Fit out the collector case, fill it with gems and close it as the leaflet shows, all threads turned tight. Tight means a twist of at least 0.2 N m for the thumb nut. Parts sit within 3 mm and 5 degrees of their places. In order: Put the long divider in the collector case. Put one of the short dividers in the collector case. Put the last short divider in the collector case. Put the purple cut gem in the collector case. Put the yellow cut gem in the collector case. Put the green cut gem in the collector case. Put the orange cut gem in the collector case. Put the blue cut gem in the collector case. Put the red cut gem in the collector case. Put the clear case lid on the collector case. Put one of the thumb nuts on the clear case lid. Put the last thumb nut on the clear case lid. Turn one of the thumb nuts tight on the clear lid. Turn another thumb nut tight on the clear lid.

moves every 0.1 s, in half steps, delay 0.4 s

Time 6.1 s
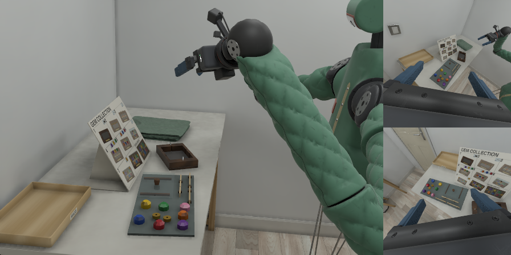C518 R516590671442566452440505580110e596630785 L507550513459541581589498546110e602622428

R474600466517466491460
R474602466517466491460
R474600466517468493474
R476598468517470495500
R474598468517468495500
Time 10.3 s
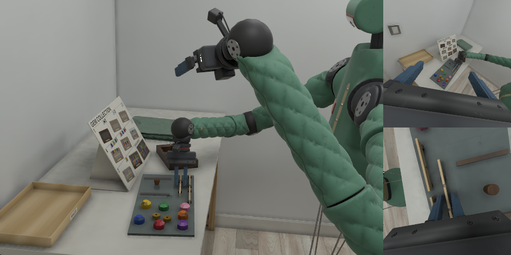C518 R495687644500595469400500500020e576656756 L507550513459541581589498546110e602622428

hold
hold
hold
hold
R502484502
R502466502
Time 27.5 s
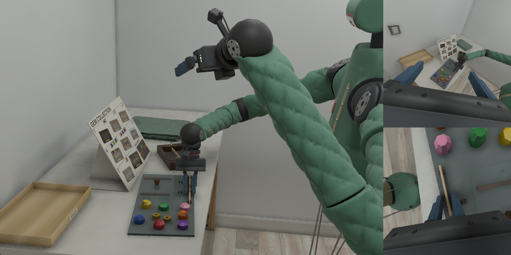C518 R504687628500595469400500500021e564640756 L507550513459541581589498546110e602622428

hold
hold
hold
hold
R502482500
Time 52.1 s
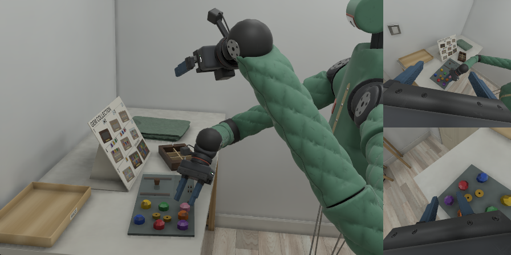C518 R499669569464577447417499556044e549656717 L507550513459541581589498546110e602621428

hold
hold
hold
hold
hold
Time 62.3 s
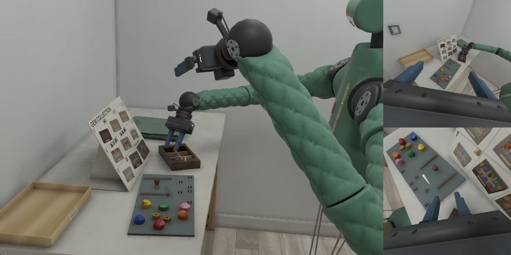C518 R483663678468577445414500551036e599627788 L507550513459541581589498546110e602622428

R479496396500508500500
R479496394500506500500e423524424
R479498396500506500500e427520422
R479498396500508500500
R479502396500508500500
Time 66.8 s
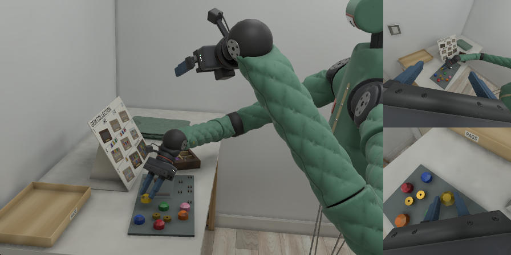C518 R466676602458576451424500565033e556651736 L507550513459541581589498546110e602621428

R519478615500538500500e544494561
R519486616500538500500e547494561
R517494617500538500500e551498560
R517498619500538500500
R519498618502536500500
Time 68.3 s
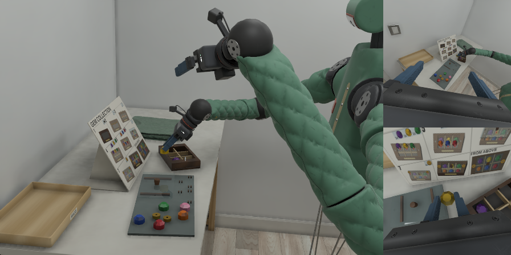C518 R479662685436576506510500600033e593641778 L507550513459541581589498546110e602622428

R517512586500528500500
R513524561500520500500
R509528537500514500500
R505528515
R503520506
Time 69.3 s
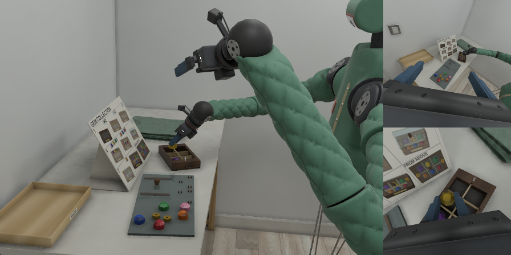C518 R485671717443577529544500590033e608639787 L507550513459541581589498546110e602622428

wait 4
R502506502
R502516502500502502500
R504528499e497510494
R504534499
R502534502
R502530502
R502524500
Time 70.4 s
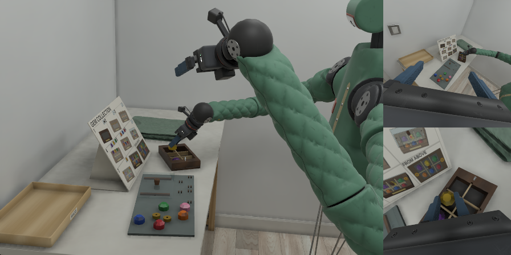C518 R485672717442576529545500589033e609640787 L507550513459541581589498546110e602622428

R502518500
R502512502
R502508502
hold
R502500502500500500510
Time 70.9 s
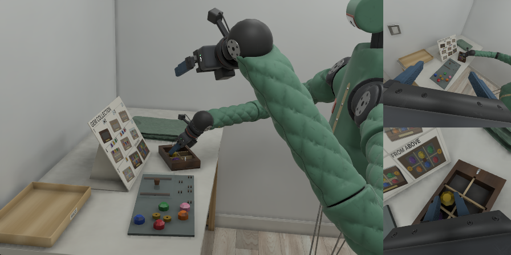C518 R485681717442576529545500589033e610642786 L507550513459541581589498546110e602622428

R502498502500500500503
hold
hold
hold
hold
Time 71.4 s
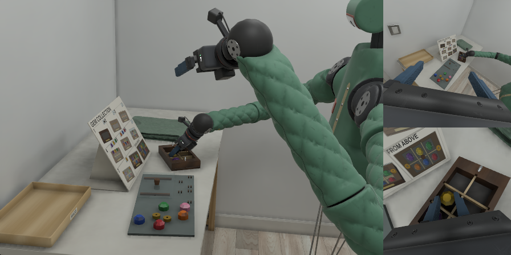C518 R485683717442576529545500589034e610643785 L507550513459541581589498546110e602622428

hold
R502484502
R502468502
R502444502
R502430498500498500500
R500424476500488500500
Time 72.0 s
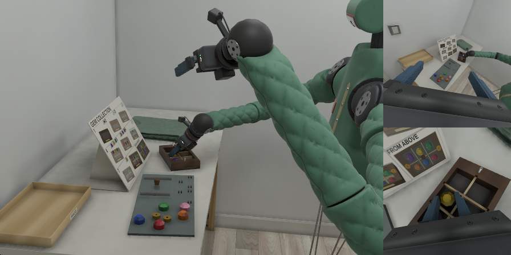C518 R485683717442576529545500589036e610643786 L507550513459541581589498546110e602622428

R499436447500478500500e468486493
R497454415500472500500e456498481
R497468393500466500500
R497482383500464500500
R497488381498464500508
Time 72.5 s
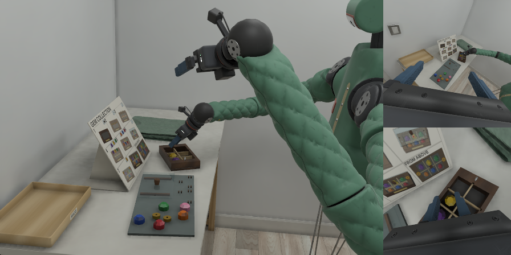C518 R485670715441576527542500591036e608639786 L507550513459541581589498546110e602622428

R497494381498464500500
R499496380498464500500e441520454
R500498378500464500500e438518450
R500496378500464500500e438518446
R501498380498464498500e439518444
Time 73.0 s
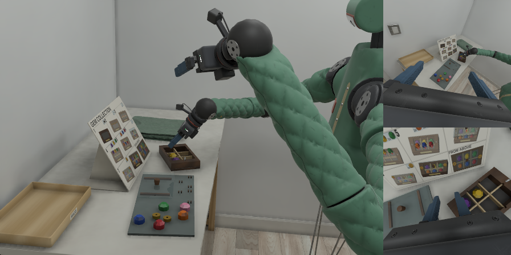C518 R483662688436576509514499599036e596641780 L507550513459541581589498546110e602622428

R501498382498464500500e441516444
R501496382500464500500
R500496378500462500500
R501498382498464500500
R501502382498464500500
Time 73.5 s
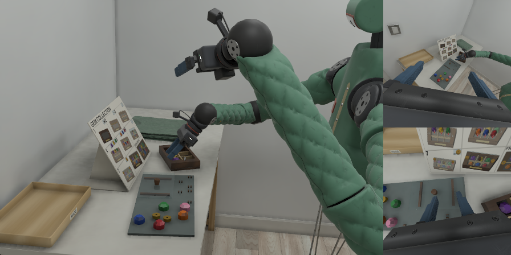C518 R482662656437577488482500598044e581646767 L507550513459541581589498546110e602622428

R503504384498466500500e443504431
R502508388500466500500
R504516400500468500500
R504526418500472500500
R503532449498480500500
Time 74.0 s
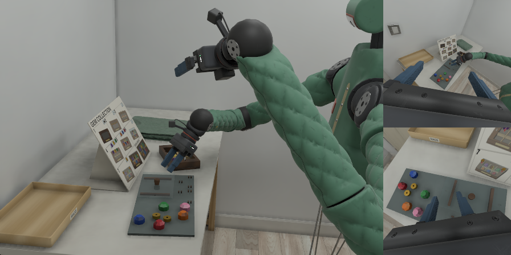C518 R482663621445577467448500586044e564649748 L507550513459541581589498546110e602621428

R504536475498488500500
R503532493498494500500
R502522500
R502510502
hold
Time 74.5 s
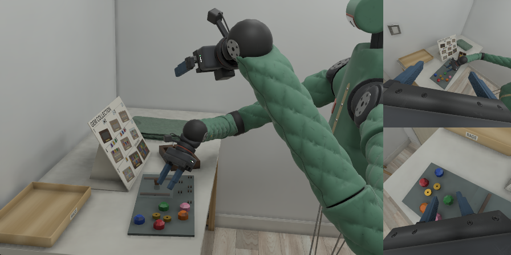C518 R482669600454577456430500572044e557651738 L507550513459541581589498546110e602621428

hold
hold
hold
hold
hold
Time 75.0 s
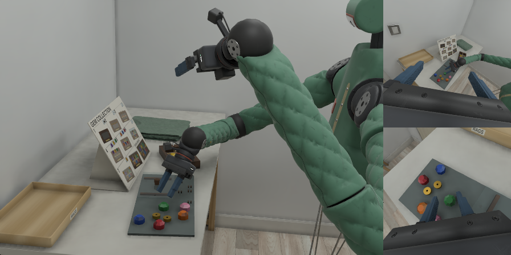C518 R482674599455577454428500570044e559653737 L507550513459541581589498546110e602621428

R502500502500496500500
R502502502500492500500
R501504504500486500500
R501506504500480500500
R501508504500476500500
R501508504500476500500
R501508504500478500500
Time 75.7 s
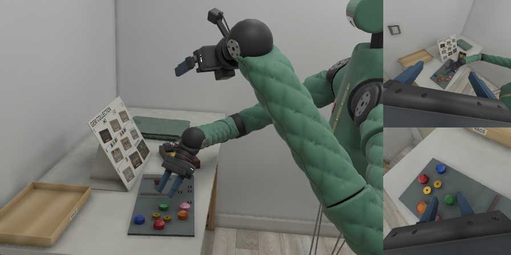C518 R482675599457577453427500568044e559653738 L507550513459541581589498546110e602621428

R502508502500480500500
R504506501500482500500
R504506501500484500500
R504510501498488500500e493494497
R504516499498490500500
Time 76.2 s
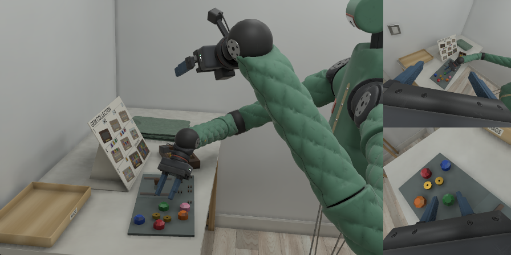C518 R482677600467577446415500553044e558650741 L507550513459541581589498546110e602621428

R502516502
R502516502
R502512502
R502508502
hold
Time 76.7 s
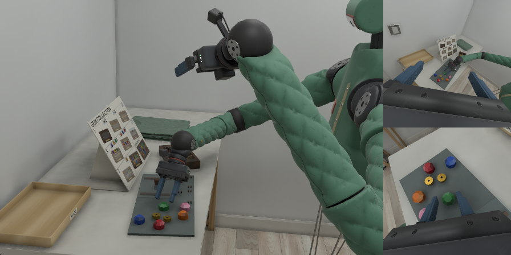C518 R482681599474577441409500541044e558648742 L507550513459541581589498546110e602621428

hold
R502496502500500500481
hold
hold
hold
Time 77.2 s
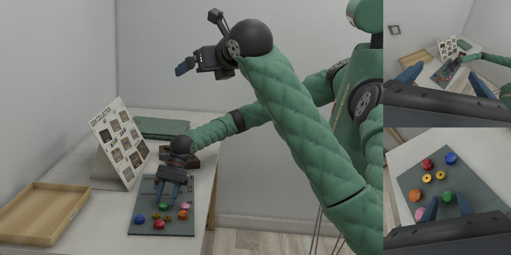C518 R482684599474577441409500540044e559649742 L507550513459541581589498546110e602621428

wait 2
R502482502500500502490
R502466502
R502444502
R501430504500502500500
R500424520500512500500
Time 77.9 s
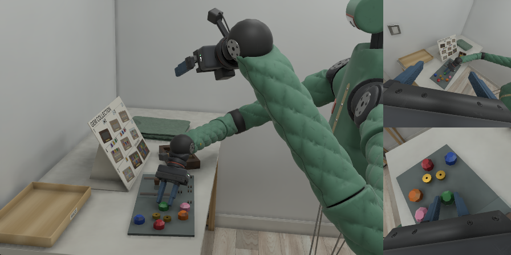C518 R482684600474577441409500540033e558649742 L507550513459541581589498546110e602621428

R500432543500522498500
R499450573500530500500
R497460596500536500500
R497476608500538500500
R496484613500540500500e547490559
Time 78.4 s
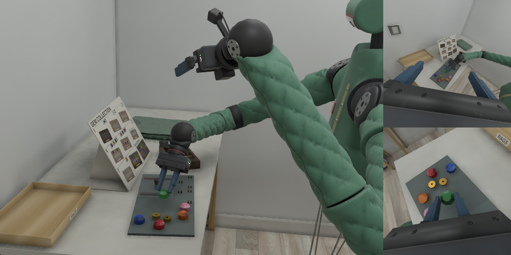C518 R482669602471577443411500545033e557643745 L507550513459541581589498546110e602621428

R497492608500538500500e548492554
R497494610500538500500e550494550
R499498610500538500500e551496548
R498498612500538500500e551494546
R497496610502538500500e548492542
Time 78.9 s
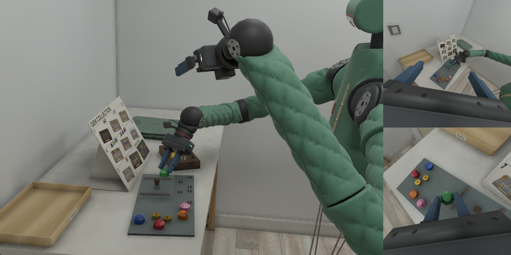C518 R481662628454577455431500572033e570640761 L507550514459541581589498546110e602622428

R500498614502538500500e548492540
R500498612500538502500e547492536
R500498612500538502500e547490536
R500498614500538500500e544488531
R502500615502540500500e542488529
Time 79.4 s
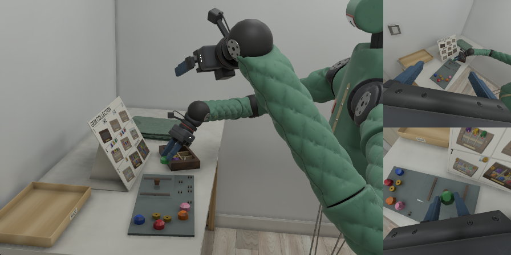C518 R480661653443577471456500590033e582638772 L507550513459541581589498546110e602622428

R500498616502540500500e539488527
R502498615500540500500e537488526
R502500615500538500500e537488524
R502500611500538500500e532488521
R503502609502538500500e527490515
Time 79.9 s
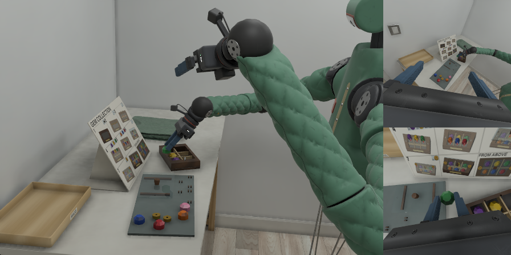C518 R480662682436577492488500599033e595635783 L507550513459541581589498546110e602622428

R505506605502536500500e525490514
R504510593500532500500e520494511
R504516579500528500500e516498507
R504526554500520500500
R502530534502514502500
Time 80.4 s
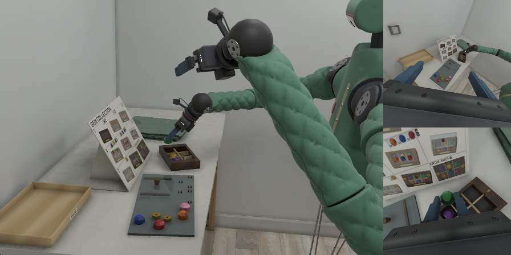C518 R480662714438577517526500597033e608630790 L507550513459541581589498546110e602622428

R502528514
R503520504500502500500
R502510502
hold
hold
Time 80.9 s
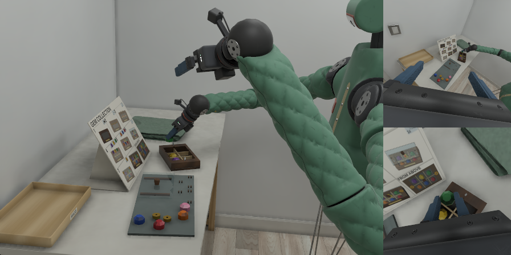C518 R480669729443577529544499590033e611630792 L507550513459541581589498546110e602622428

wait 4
R504506501500502500500
R504516501
R504528501500502502500
R503534504500504502500
R502534502
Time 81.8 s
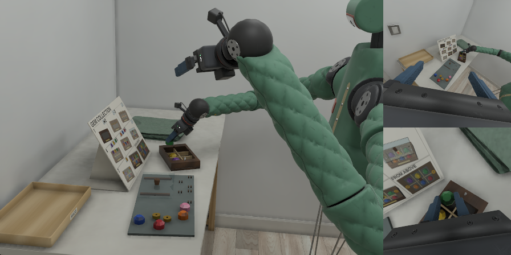C518 R480671730443577529544499590033e612631791 L507550513459541581589498546110e602622428

R502530500
R502524500
R502518502
R502512502
R502506502
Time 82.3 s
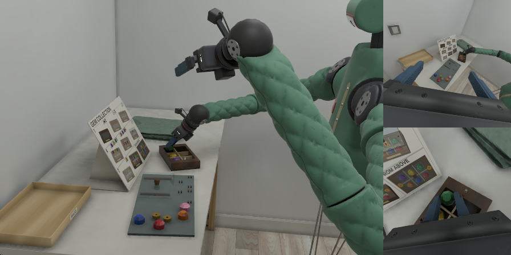C518 R481678730443576531547499588033e612634790 L507550513459541581589498546110e602622428

hold
R502500502498500500510
R502500502498500500503
R502500502500500500500
hold
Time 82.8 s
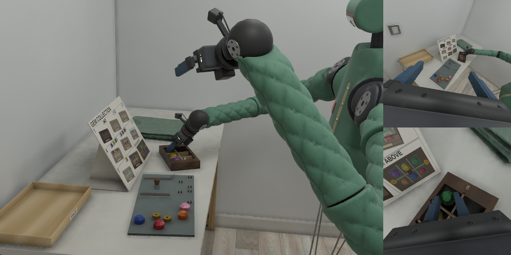C518 R481683730443576531547500588033e613636790 L507550513459541581589498546110e602622428

hold
hold
hold
R502484502
R502468502
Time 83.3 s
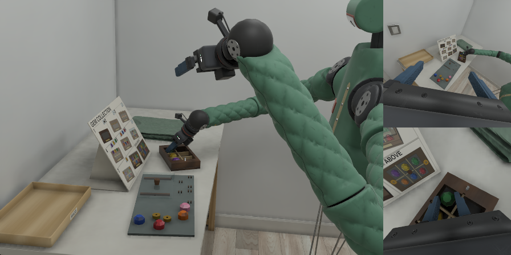C518 R481683730443576530547500588036e613636790 L507550513459541581589498546110e602622428

R500444502e487480504
R502430498500498500500
R504424479500492500500
R508432454498484498500
R509450423497476496500
R511464403499474496500
